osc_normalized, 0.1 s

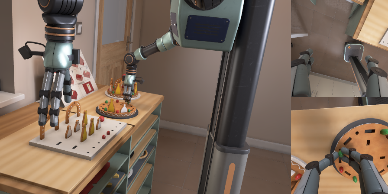R 276 -640 66, 0 0 -100, 28 96 0, 5, tips 0 -10 144, 12 11 146, -12 11 146. L 387 344 344, 0 0 -100, 0 -100 0, 126, tips 0 75 145, 12 -74 147, -12 -74 147. Base. Camera 207 964 573, -2 -96 -29, -100 -1 10

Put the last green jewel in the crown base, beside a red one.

[0.003, -0.002, -0.014, 0.000, 0.000, 0.000, 1.00, 0.000, 0.000, 0.000, 0.000, 0.000, 0.000, 0.000, 0.000, 0.000, 0.000, 0.000, 0.000, 0.000, 0.000, 0.000, -1.00, 0.000, 0.000, 0.000, 0.000, 0.000, 0.000, 0.000, 0.000, 0.000, 0.000, 0.000, 0.000]
